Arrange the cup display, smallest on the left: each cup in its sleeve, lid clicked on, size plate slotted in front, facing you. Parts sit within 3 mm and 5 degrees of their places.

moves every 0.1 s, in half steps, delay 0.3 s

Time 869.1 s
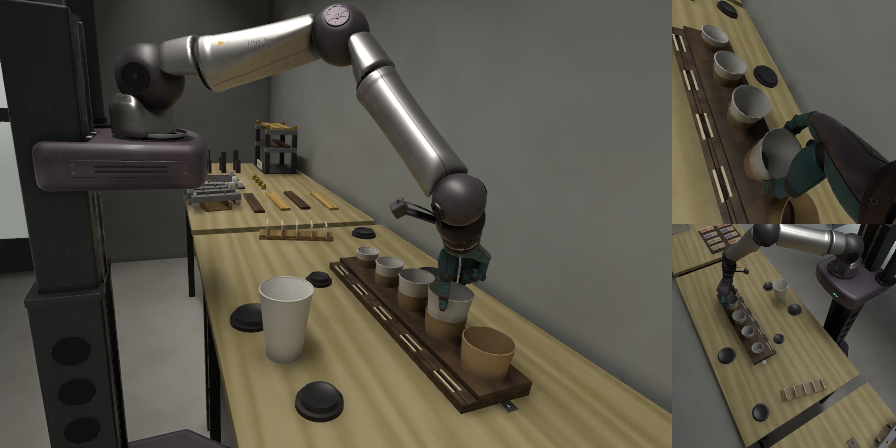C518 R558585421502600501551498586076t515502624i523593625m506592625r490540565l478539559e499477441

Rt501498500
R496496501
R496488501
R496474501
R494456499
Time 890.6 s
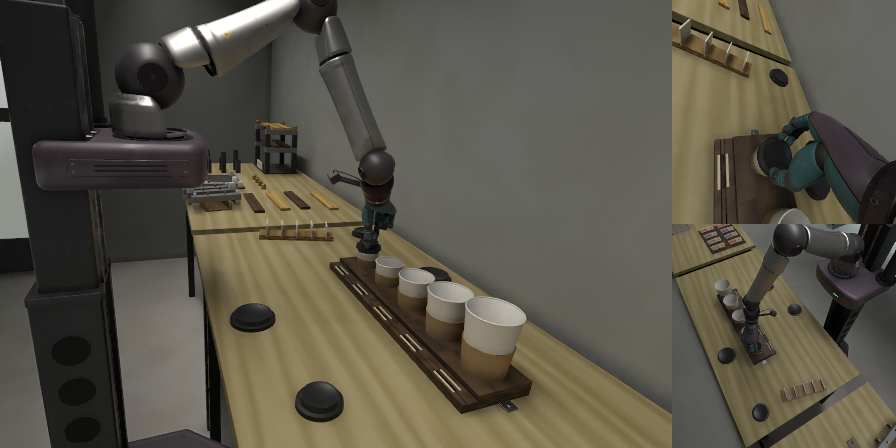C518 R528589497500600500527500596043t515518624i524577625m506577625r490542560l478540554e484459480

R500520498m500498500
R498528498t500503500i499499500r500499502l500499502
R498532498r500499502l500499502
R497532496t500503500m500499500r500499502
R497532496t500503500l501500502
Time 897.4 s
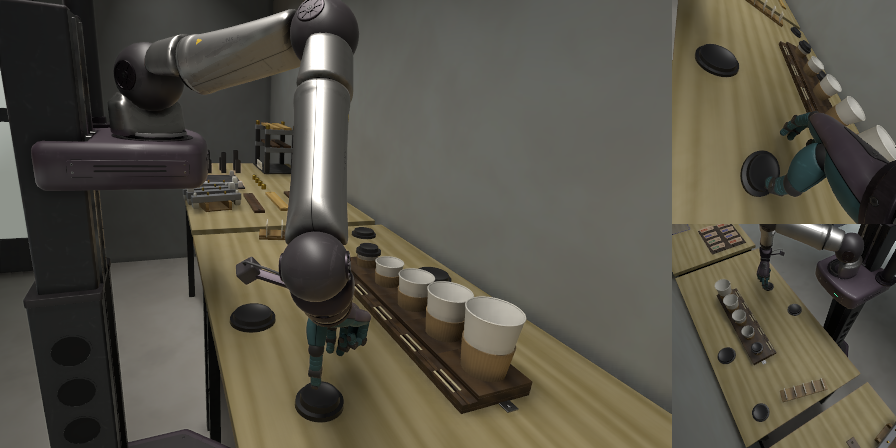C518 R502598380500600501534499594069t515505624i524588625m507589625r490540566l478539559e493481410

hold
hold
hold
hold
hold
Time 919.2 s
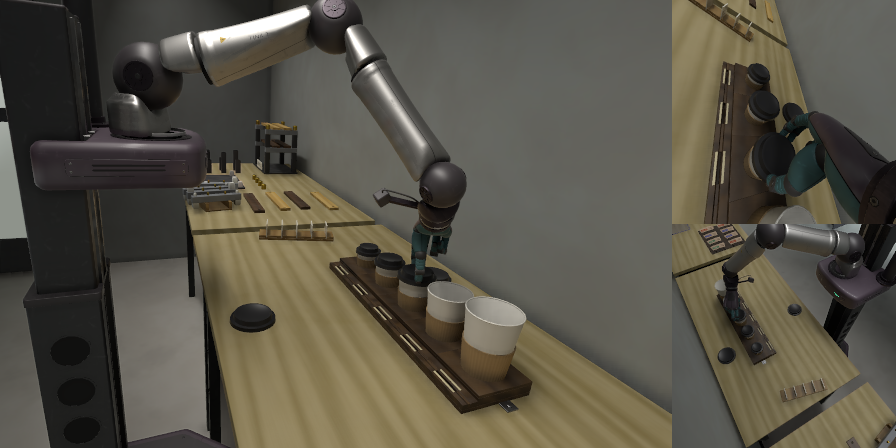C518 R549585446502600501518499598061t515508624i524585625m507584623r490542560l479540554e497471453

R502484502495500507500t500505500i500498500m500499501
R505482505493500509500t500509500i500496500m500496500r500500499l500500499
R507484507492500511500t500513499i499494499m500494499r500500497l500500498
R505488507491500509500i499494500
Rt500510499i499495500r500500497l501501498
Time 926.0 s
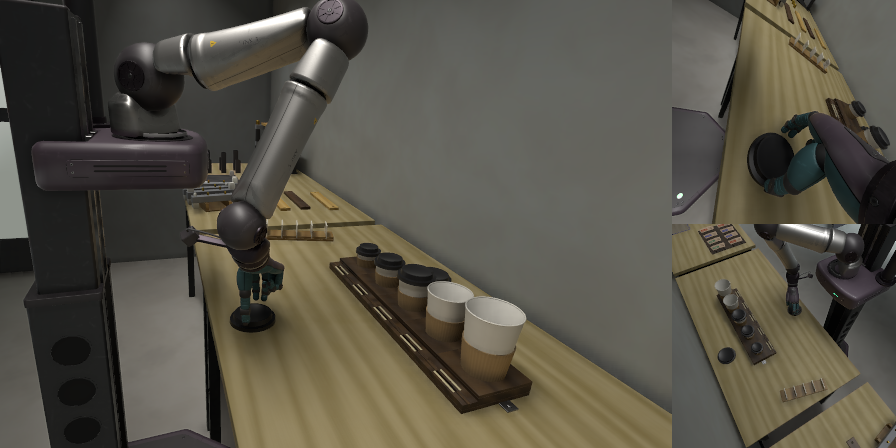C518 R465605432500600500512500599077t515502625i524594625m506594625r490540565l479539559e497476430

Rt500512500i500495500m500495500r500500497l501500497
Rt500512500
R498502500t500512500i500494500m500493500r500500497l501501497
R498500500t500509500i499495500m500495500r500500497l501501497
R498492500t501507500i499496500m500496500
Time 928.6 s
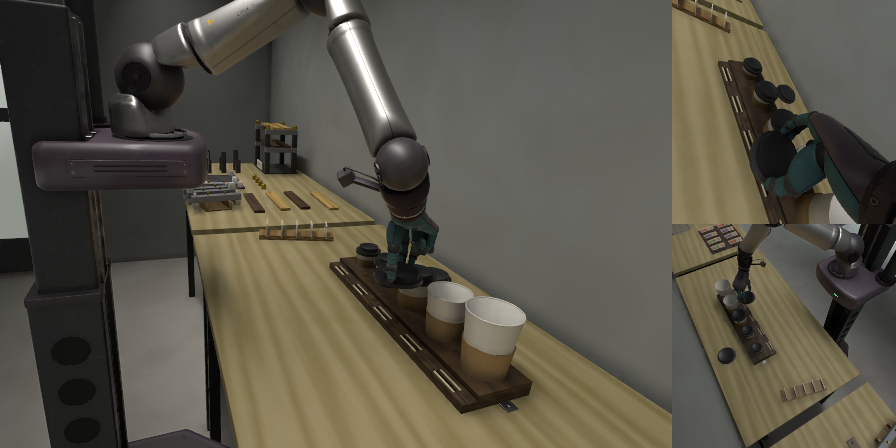C518 R537574424499600500548500588070t515504624i524590625m506589625r490541564l478539558e491457444

R547514491
R523518494
R508516497
R500510500
R498504500
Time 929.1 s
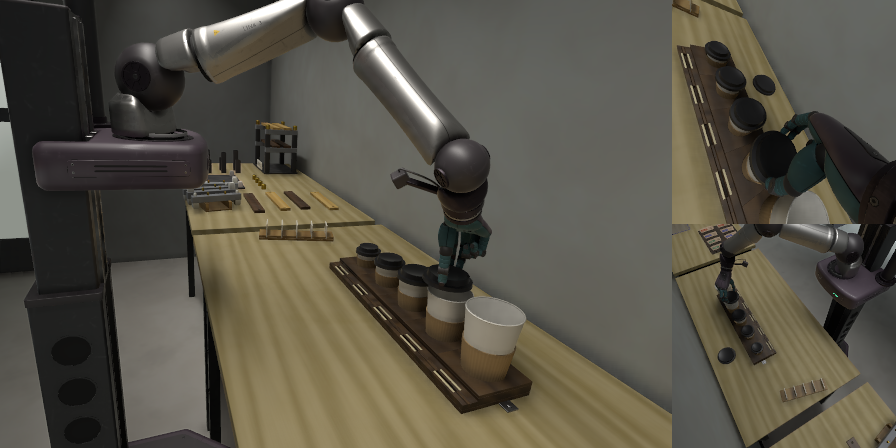C518 R557574421500600500551500586070t515504624i524590625m506589625r491541564l479539559e496467442

hold
hold
R498504500
R498510500500500498500
R498514500
R496518501
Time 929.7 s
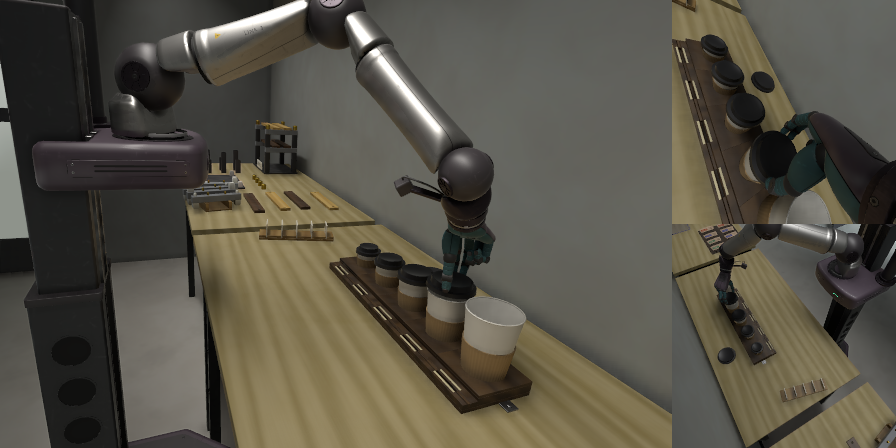C518 R558576421500600500551500586070t515504624i524590625m506589625r491541564l479539559e497470441

R496524501
R498530500
R498530498
R496532499
hold
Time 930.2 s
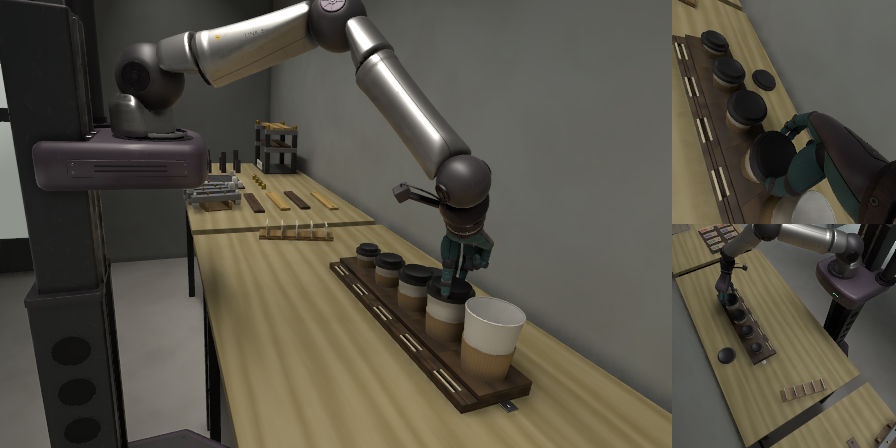C518 R558579421501600500551500586070t515504624i524590625m506589625r490541564l479539559e497471441

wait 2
R496526499
R496512499
R496496499
R498488498497500507500
R502482500497500509500
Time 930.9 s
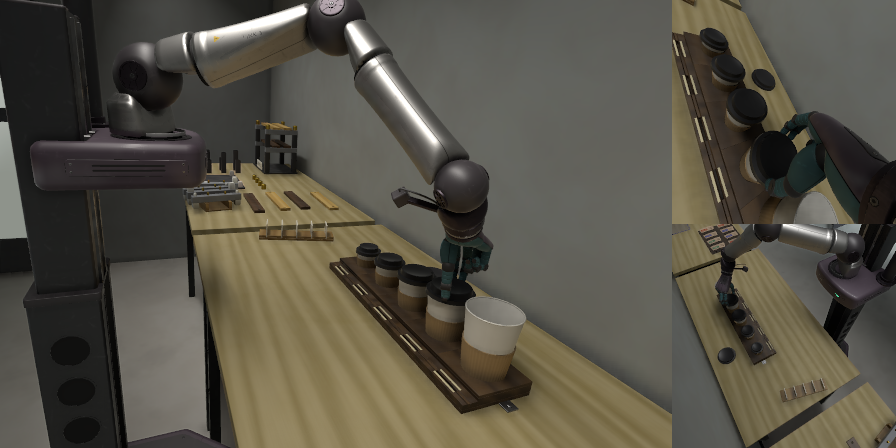C518 R559580421503600500551498586071t515503624i524589625m507589623r491541564l479539559e498473440

R507482503498500510500
R509486503498500510500
R507492503497500509500
hold
hold
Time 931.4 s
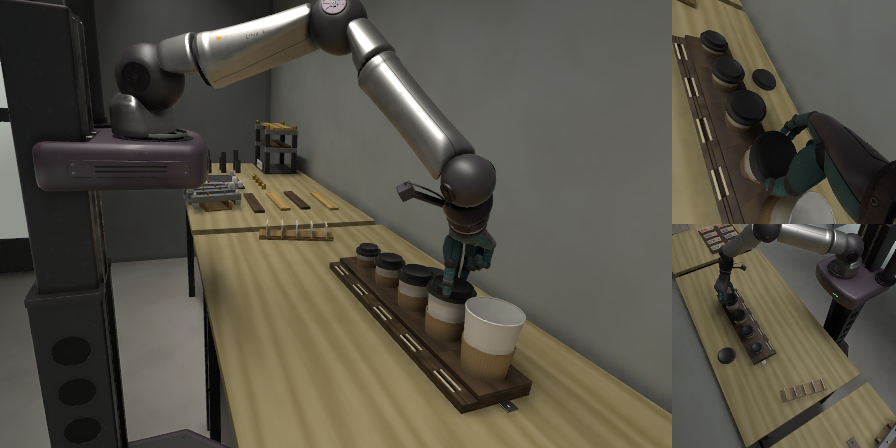C518 R559579421499600499551501586071t515504624i524590625m506589625r490541564l479539559e498472441

hold
R498498500
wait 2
R491502497501500494500
R485504496504500487500
R483508496504500487500
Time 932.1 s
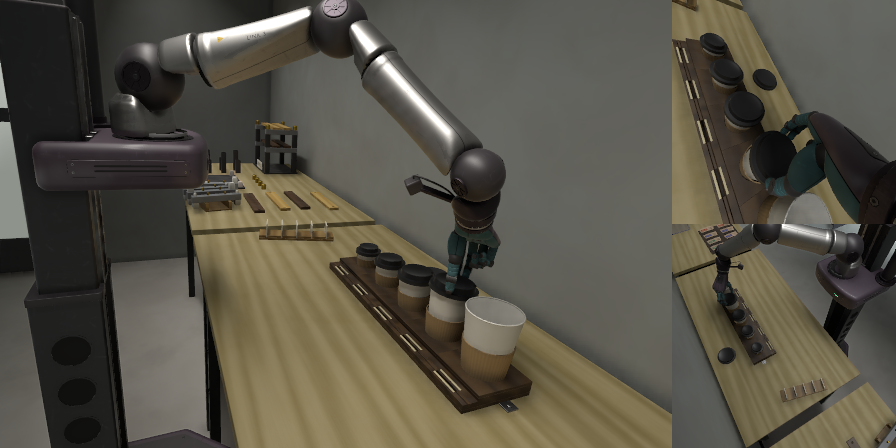C518 R560578421494600498551505586071t515504624i524590625m506589625r490541564l479539559e498473442

R488508498502500490500t500502500
Rt500501500i500499500m500499500
R496502501t500499500i500501500m500501500
R498498500t500497500i500504500m500504500
Rt500495500i500506500m500506500
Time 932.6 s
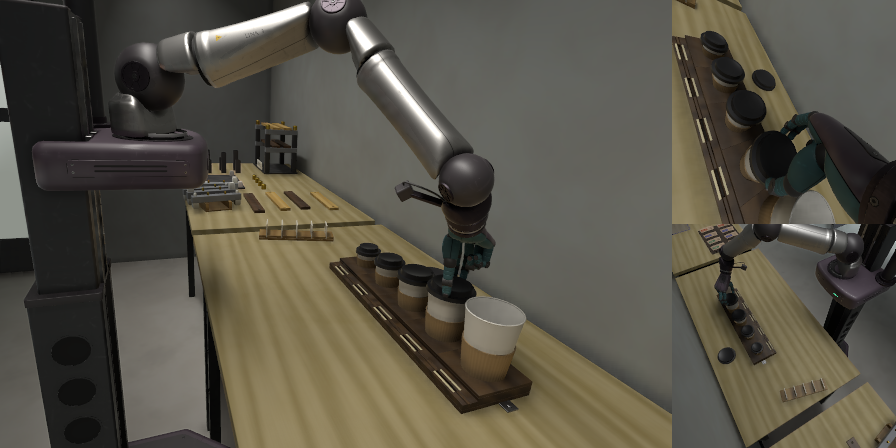C518 R559579421500600500551500586071t515504624i524590625m506589625r491541564l479539559e497471441

Rt500490500i500510500m500509500r500500501
Rt500492500i500507500
Rt500496500l500500501
hold
Rr500499501
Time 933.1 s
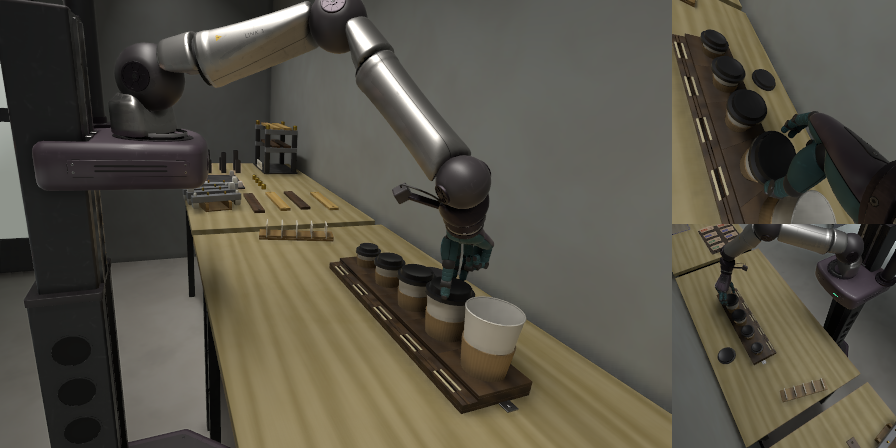C518 R559579421501600500551500586083t515498624i524596625m506595625r491541565l479539559e497471441

Ri500499500
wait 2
R498490500
R498480500t500498500i500502500m500502500
R499468504
R500462514
R505464536
R513474561
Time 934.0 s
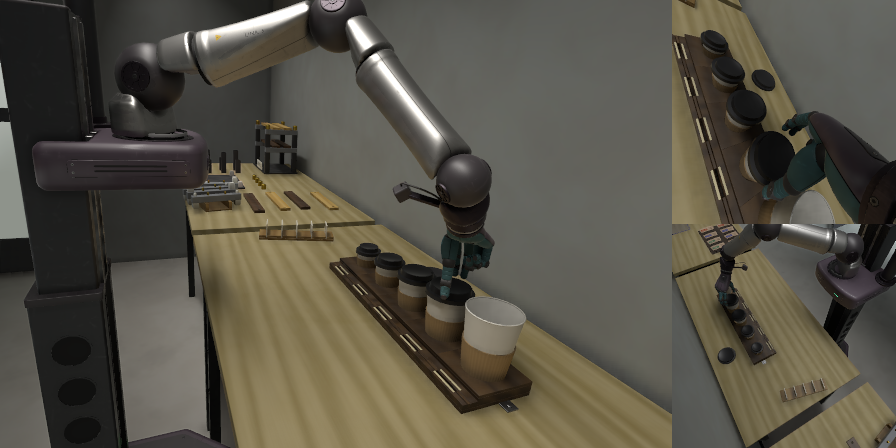C518 R559579421501600500551500586090t515494624i524599625m507599625r491540566l479539560e497471441

R520488590
R523498612
R523512626500502500500e495498561
R522520630500504502500
R520530632
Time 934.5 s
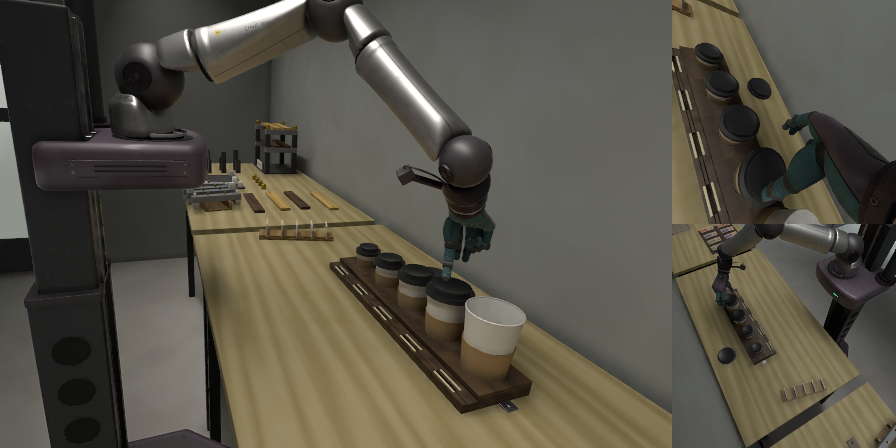C518 R561572429501600500551500586094t515492624i524601625m507601625r491540566l479539560e495466447

R518536631500504502500
R516542629
R515546627500504500500
R515552623
R515556623
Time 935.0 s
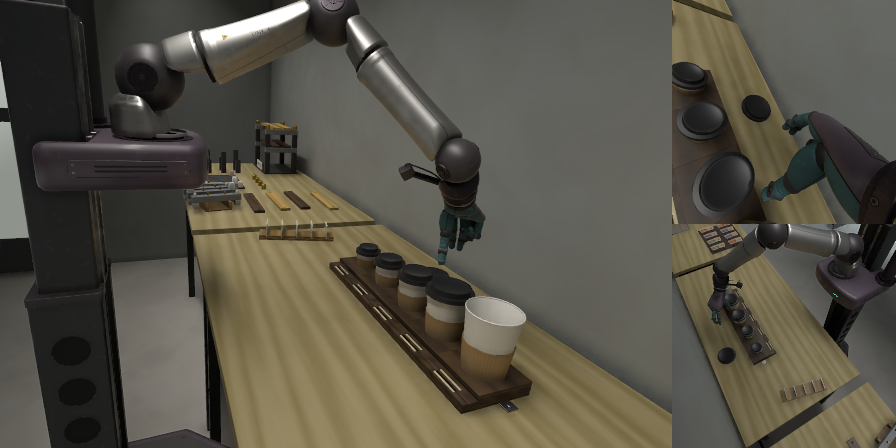C518 R566577455500600500552500585094t515492624i524601625m507601625r491540566l479539560e495468460

R514562617
R513566611
R510566594502502500500
R509562573
R505552544
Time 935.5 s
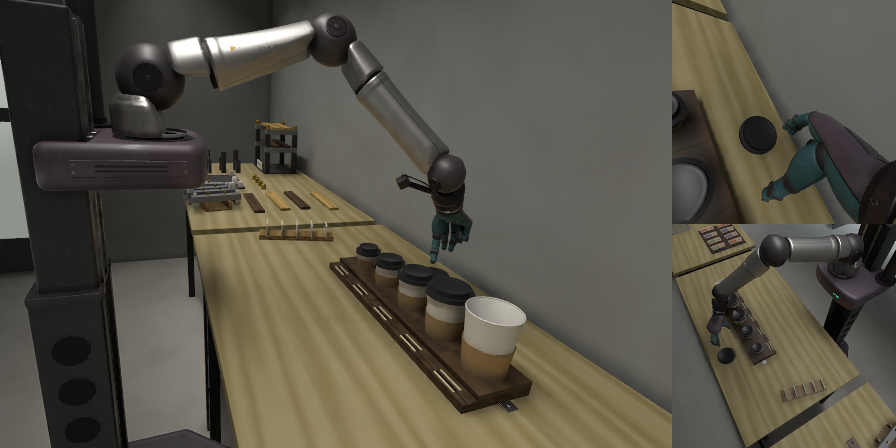C518 R569587478499600499554501584094t515492624i524601625m507601625r491540566l479539560e495476472

R501538522
R499524506
R498514500
hold
hold
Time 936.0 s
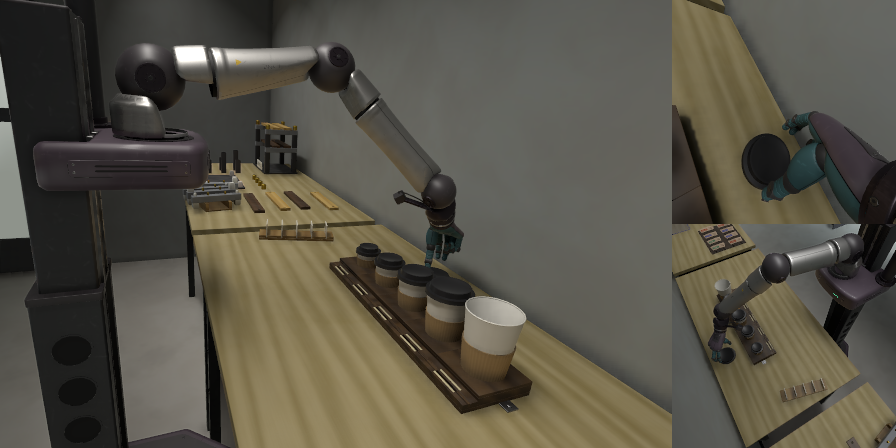C518 R571600495499600500554501584094t515492624i524601625m507601625r491540566l479539560e495488477

hold
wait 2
R500506498t500502500i500498500m500499500
R499512496t500506501i500496501m500497500r499500499l500500499
R499520496t500502500i500498500m500499500r499500500l500501500
R499522496t500505500i500494500m500494500l500501500
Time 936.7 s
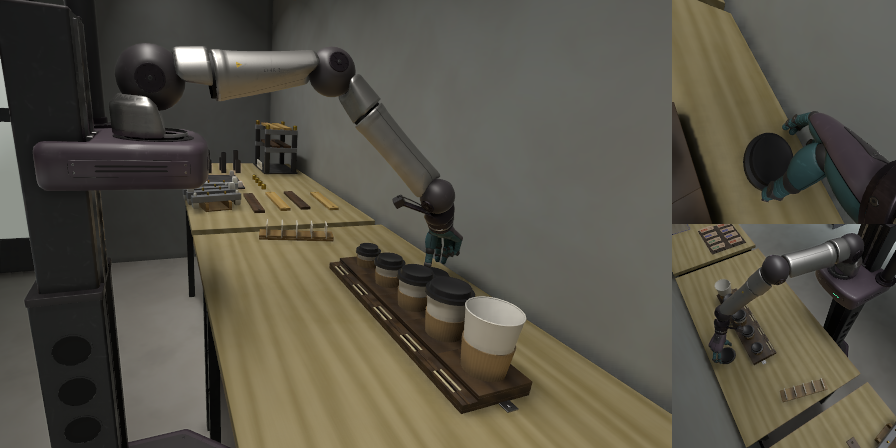C518 R571602495499600500554500584094t515492624i524601625m507601625r491540566l479539560e496490477

R500518498t500504500l500500501
R500514500t500505500i500495500m500494500
R498508500t500504500m500498500l500499500
Rt500509501i499495501m500496501r500501498l500500498
R498502498t500512501i499494501m500495500r500500497l501500497
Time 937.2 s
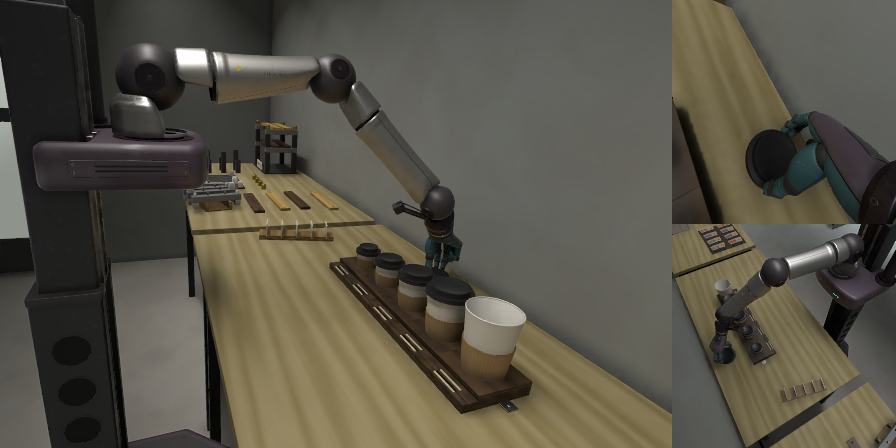C518 R572606495499600500554500584080t515499624i524594625m506595625r490540566l479539560e496493476

Rt500510501i500495501m500496500
Rm500496500r500500497l501501497
R498500498t501510500i500495500m500496500r500500497
R498490498l501501498
R497478494t501511501r500500497l500500498
R497458482t500508501l500500498
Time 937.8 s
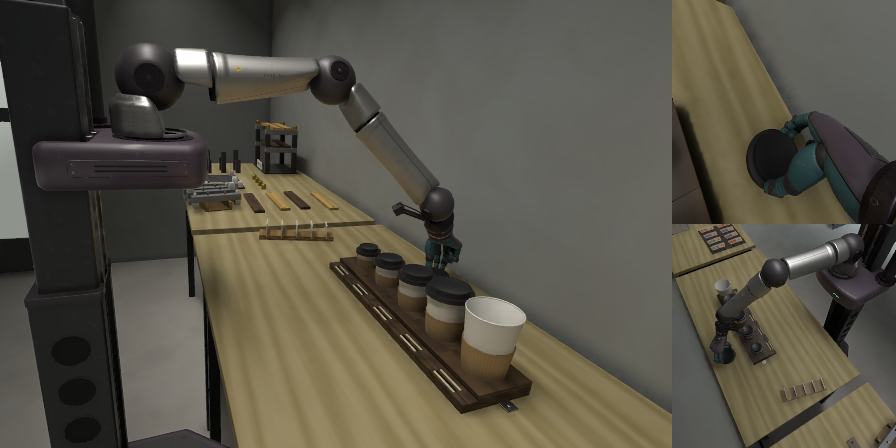C518 R572607495500600500555500584077t515500625i524593626m506593625r490540563l479539557e496494476

R496442462t500506501i499497501m500497500r500501497l500500498
R498426434500498498500t500504500m500498500r500501499l500501499
R498420407i500498500m500499500r500502500e502434459
R499416387500498500500t500508501i500496500m500497500r500501501l500500501e504436447
R499420377t500511501i500495500m500495500r500501499l501500500
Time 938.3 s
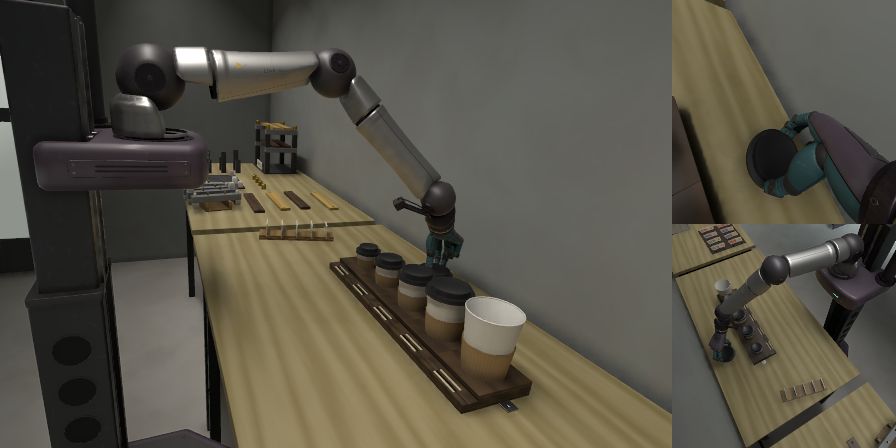C518 R572602493500600500554500584077t515500625i524593625m506593625r490540559l478540553e496489476

R499424371500498502500t500509501m500496500r500501498l500500499
R500430368500496500500t500507500i499496500m500497500
R500434365500496500500r500500499
R499438363
R499444361500496500500t501505501i500497501m500498500r500500501l501500501
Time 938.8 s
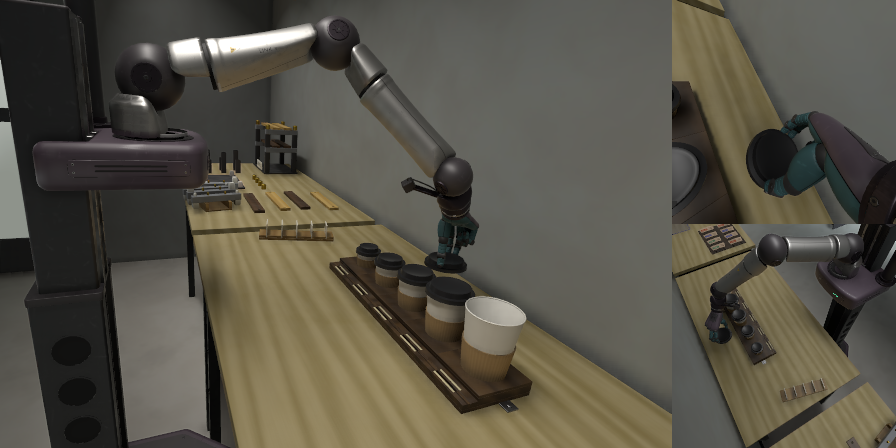C518 R572587474500600500554500584077t515501625i524593625m506593625r490542559l479541553e496476466

R499448359t500504501i500498501r500500502
R499456359500496500500t500503501m500499500r500499503l501499502
R496462357t500505500i500497500m500498500r500499503l500499502
R494468355500496502500t500510501i500495500m500496500r500500501
R492472354t500513500i500494500m500495500r500501498l500501499
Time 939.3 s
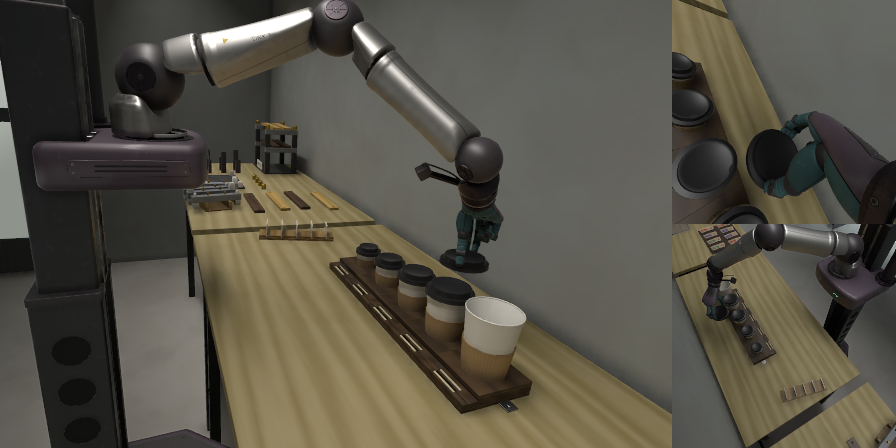C518 R572573443501600500551500586078t515500624i524593626m506593625r490542558l479541553e497471452

R488480356500496500500l501501498
R485490363t501511501r500501497
R484502381t501508501i499496501m500496500l500501498
R484512405500498500500t501506501m500497500
R487518441t500505500i499497500m500498500r499500500l500500501
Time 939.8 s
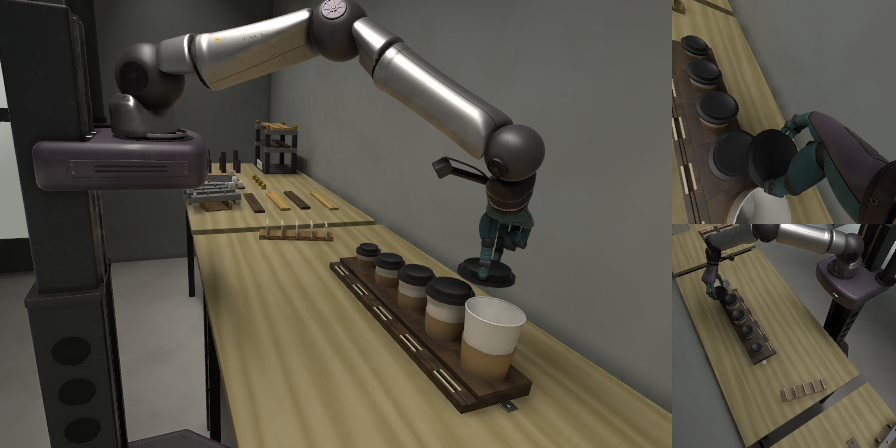C518 R571567414500600500549500587076t515501624i524592625m506593625r490542559l478541554e498476435

R491522469t500509500i499495500m500496500
R495518491t500512500i500494500m500495499l501500500
Rm500495500r500500499l500500499
Rt500508501i500496501m500497500
R498500500t500506501i499497500m500498500
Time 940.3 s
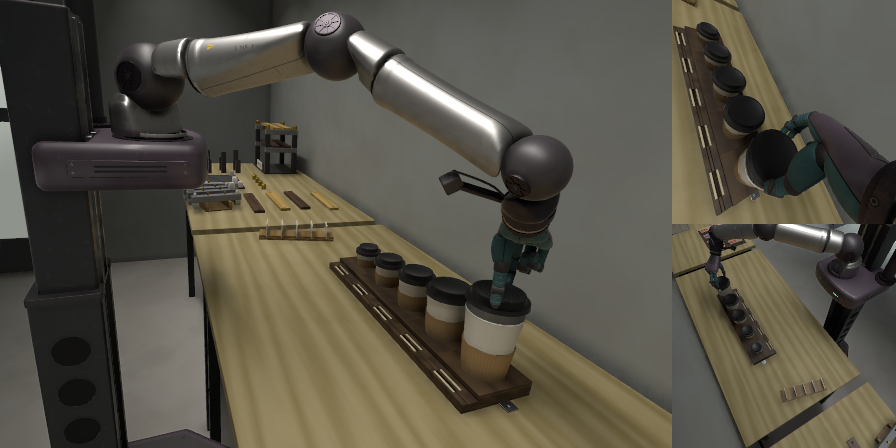C518 R569569395500600500548500588077t515500624i524592625m506593625r490542558l478541553e497483422

Rt500504501i499497500m500498500r500500501l501500501
Rr500499502l501499502
Rt500508501i500496501m500497500
Rt501512501i500495501m500495500r500501500l501500500
Rt501513501i500494501r500501498l500501498
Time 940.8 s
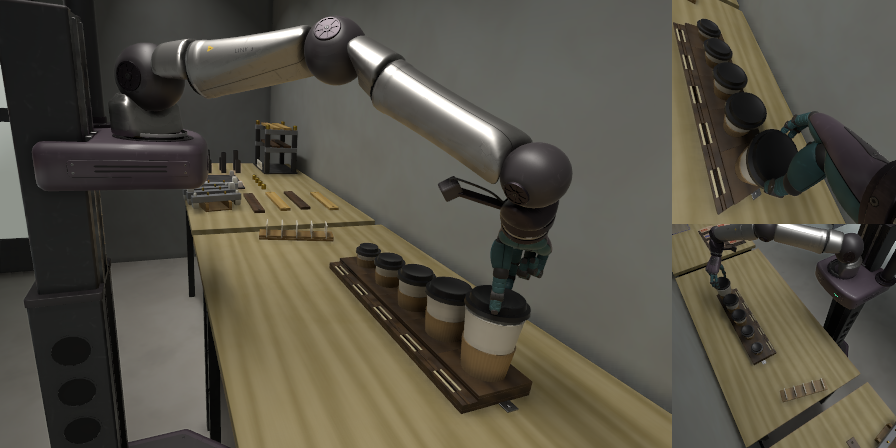C518 R569571395500600500548500588077t515500625i524593625m506593625r490542557l478541552e497485421

Ri499493500m500494500
R496498503t500512500r500501498
hold
hold
hold
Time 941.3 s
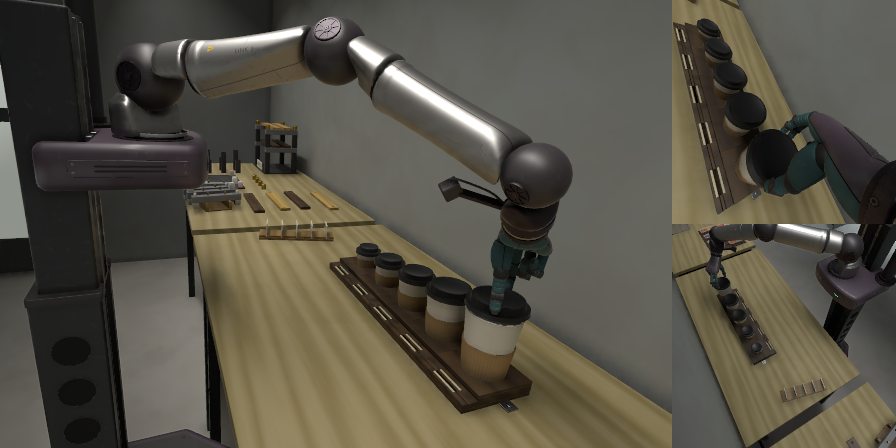C518 R569571395500600500548500588076t515501625i524593626m506593625r490542557l478541552e497485421

Rt501509501i499495501m500496500l500501499
Rt500507501i500497501m500497500
Rt500505500i500497500m500498500r500499501l501500501
Rt500507500i500496500r500499502l501499502
R496502503498500500500t500512500i499494500m500495499
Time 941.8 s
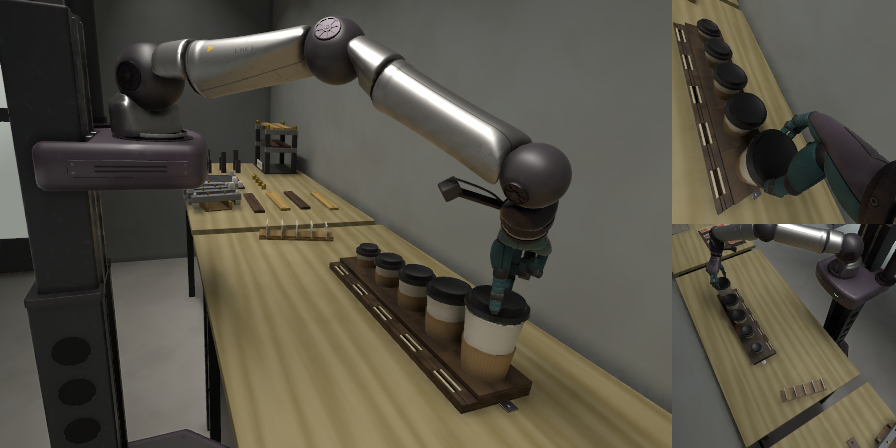C518 R569571395500600500548500588076t515501625i524592625m506593625r490543556l478542551e497485421

R496508503r499500500l500499500
R496514503t500508501i499496501m501497500r500501499l500500499
R496522501t500506500i500497500m501498500r500500499
R496530501t500504500r500500501l501500501
R496532501i500497500m500498500r500499502
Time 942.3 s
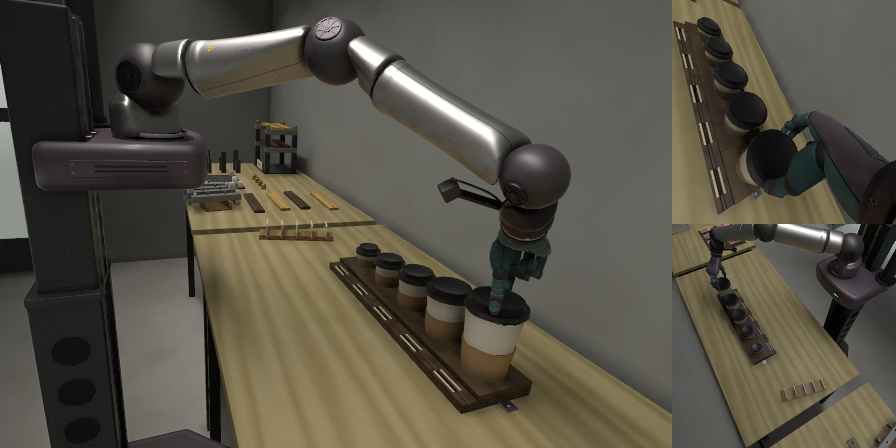C518 R569572395500600500548501588076t515501624i524592625m506593625r490542558l478541552e497485422

R496532501t501504501i499498501r500499503l501499503
R496530499t501503501m500499501r500499503
R496530499t500503501i500499500r500499503l500499503
hold
Rr500499502l500500502
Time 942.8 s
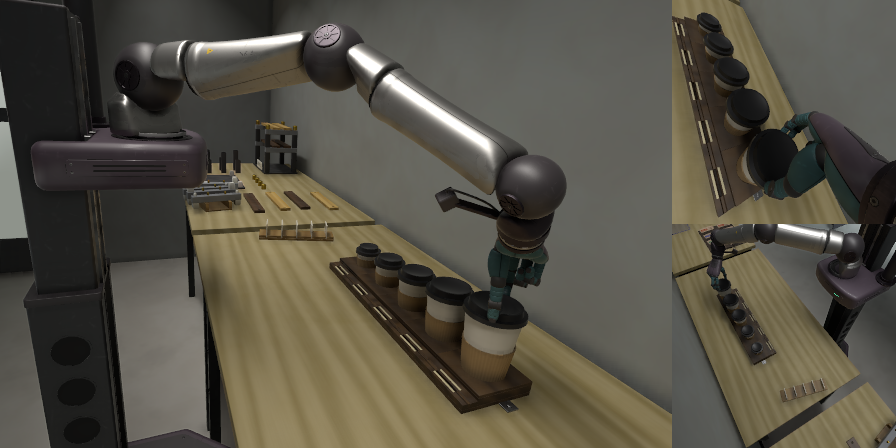C518 R569574395501600500548500588078t515499624i524593625m507593624r490542560l479540554e498487421

R494518499m500500501
R494502499t500503501r500500502e497490496
R496490501l500500501e500488500
R500484500497500507500e498492500
R505482503497500509500t501504500i499498501m500499501
R507484505496500511500t501509501i499496501m500496501r500500499l501500499
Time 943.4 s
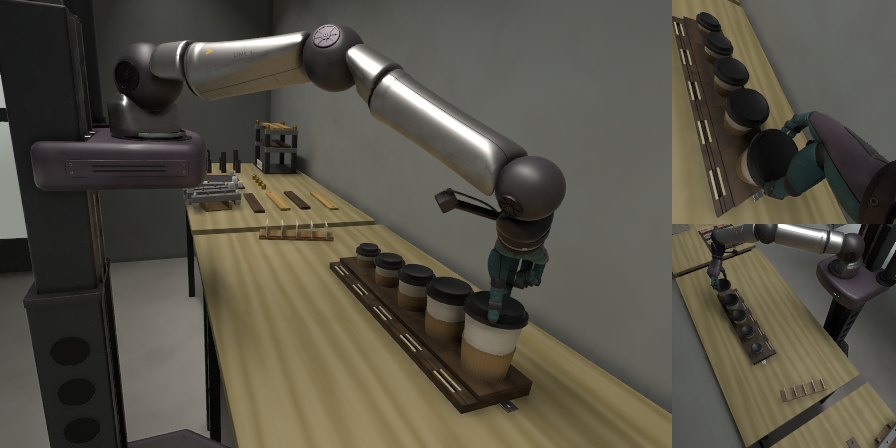C518 R569574395501600500548499588079t514499624i524593625m506593624r490540563l479540557e497487421

R507488505497500509500t501513500i499493500m500494500r500500497l501501498
Rm500493500
R500496502t500512500i500493500r500500497l500500498
Rt500510501i500495501m500496500r500500497l500500498
Rt499507501i500496501m500497500l500500498
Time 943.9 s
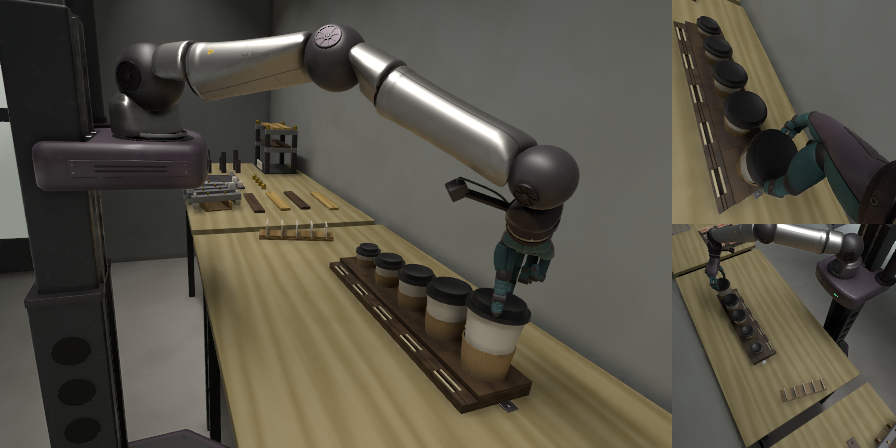C518 R570572396495600498548504588077t515501625i524593625m506593625r490541563l479540557e498488420

Rt500505501i499497501m500498500r500501498l500501498
Rt500504500i499498500m500499500
Rt500507500i499497500m500497500r500501500
R496498501t500511501i500494501m500495500
R492502499501500496500i500494501r499501499l500500499
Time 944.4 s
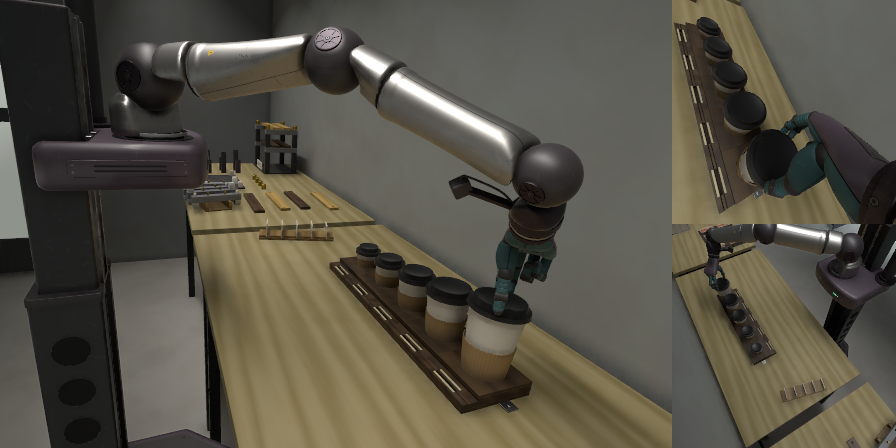C518 R570572396494600498548505588077t514500625i524592626m506593625r490541559l479541554e498488420

R485506496503500491500t500508501i500496501m500497500r499501498
R485508496502500490500m500496500
R488508498t500507500
R492504501501500496500t500502500i500498500m500499500r500500501
Rt500499500i500501500m500501500
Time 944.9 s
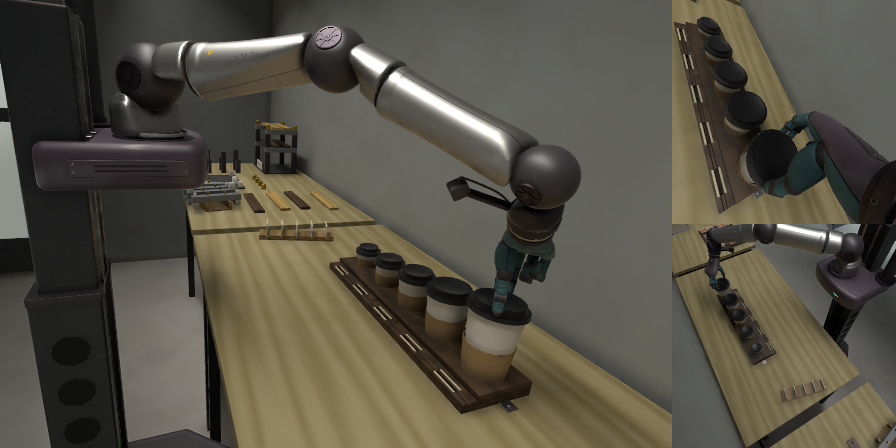C518 R570572395496600499548503588077t514501625i524592626m506593625r490542558l478541552e497487420

Rt500497500i500503500m500503500
Rt500495500i500505500m500505500
Rt501491499i500507500m500510500r500498503l500500502
Rt501493499r500498504l501497503
Ri499505499r500499503l501498505
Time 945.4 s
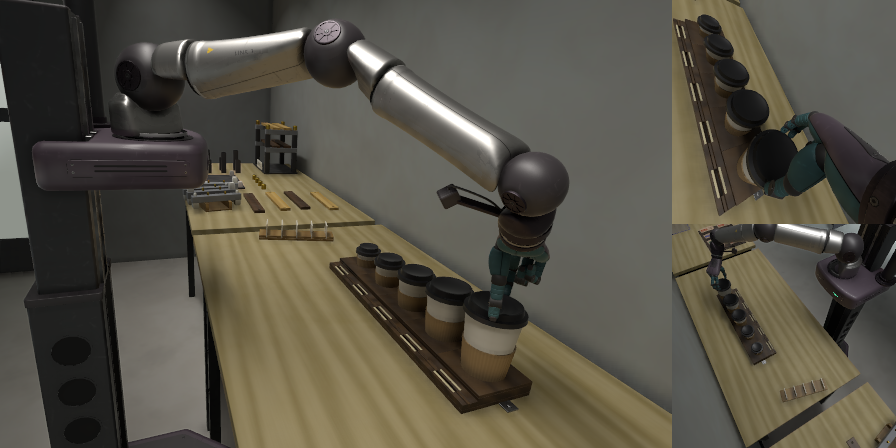C518 R569574395500600500548500588080t514499624i524594626m506594625r490542558l478541552e497486420

Rt500499500r500500502
Rr500500502l500500503
Ri500501500r500500502
Rr500500502l500500502
Rr500500502
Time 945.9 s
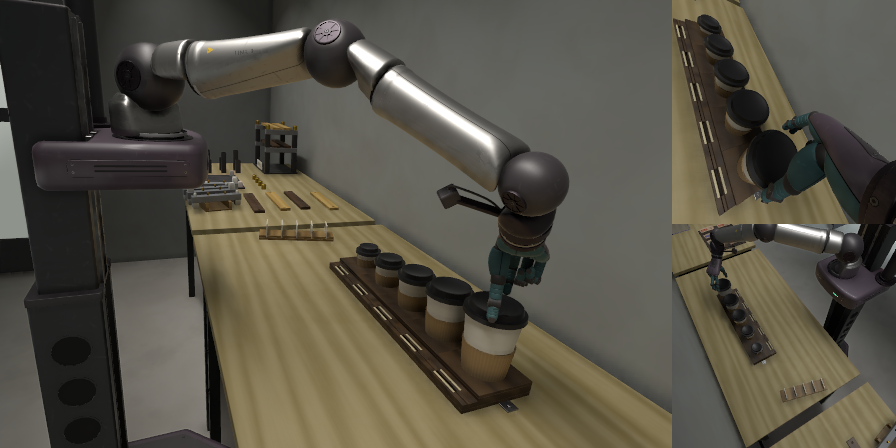C518 R569574395499600500548500588096t515490623i524602625m506604625r490541562l479539557e497486421

Rr500500502
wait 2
R498490500
R498480500
R498462500
R496450501
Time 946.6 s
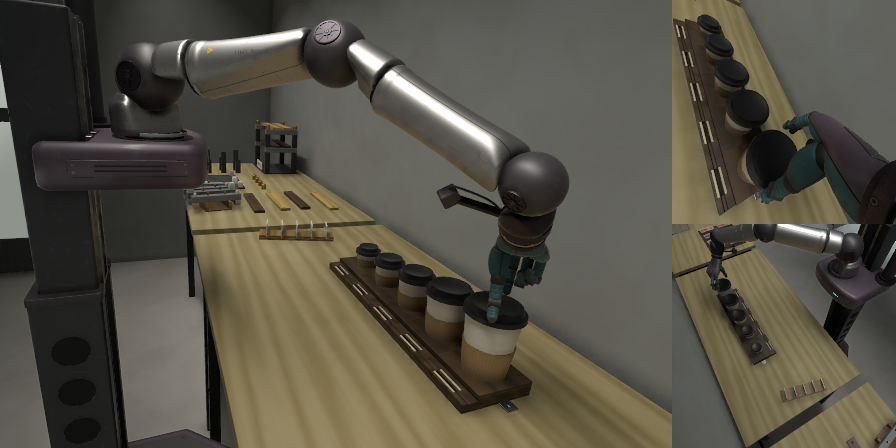C518 R569574395499600500548500588096t515490624i524603625m506604625r490541566l478539559e497486421

R496452503
R496460503
hold
R498488500
hold
